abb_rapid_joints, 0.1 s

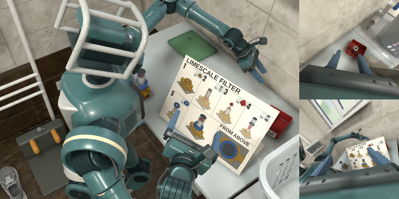R joints 45 35 15 130 -67 84 17, 323 -160 448, 21 97 -12, 91 -24 -33, 110. L joints 114 60 -120 98 -100 37 29, 609 302 206, 69 -20 -70, -28 -96 1, 50. Torso joints 429. Base. Camera 251 -665 1134, -7 65 -76, 99 11 0
T_ROB_R: MoveAbsJ [44.5,35.2,15.2,129.9,-66.6,84.2,17.3], vmax, fine, tool0;
T_ROB_R: g_MoveTo 110.0;
T_ROB_L: MoveAbsJ [113.6,60.3,-119.9,97.6,-100.1,37.0,29.1], vmax, fine, tool0;
T_ROB_L: g_MoveTo 49.8;
Set_torso [428.5];
Set_base [0.0,0.0,0.0];

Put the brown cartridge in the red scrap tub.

T_ROB_L: MoveAbsJ [114.2,61.4,-119.7,98.3,-99.4,38.1,28.3], vmax, fine, tool0;
